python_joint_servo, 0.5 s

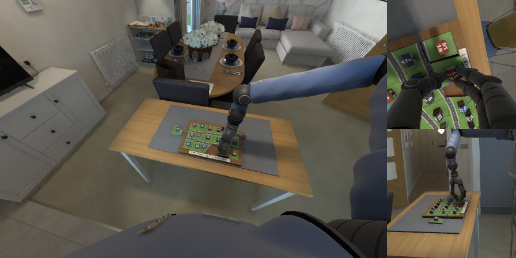R joints 97 45 -119 124 -65 0 25, 548 -205 73, -14 7 -99, -78 61 16, 16, tips 0 -20 177, 15 20 178, -15 18 178. Torso joints 776. Base. Camera 133 -8 766, 64 -1 -77, -2 -100 0
arm.servo_j([1.699, 0.780, -2.073, 2.173, -1.139, -0.002, 0.430])
arm.gripper.move(0.016)
arm.move_thumb(0.000, -0.020, 0.177)
arm.move_index(0.015, 0.020, 0.178)
arm.move_middle(-0.015, 0.018, 0.178)
torso.move(0.776)
base.move(0.000, 0.000, 0.000)

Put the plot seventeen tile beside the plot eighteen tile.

arm.servo_j([1.692, 0.782, -2.090, 2.167, -1.120, -0.024, 0.422])
arm.gripper.move(0.014)
arm.move_thumb(0.000, -0.018, 0.177)
arm.move_index(0.015, 0.019, 0.178)
arm.move_middle(-0.015, 0.017, 0.178)
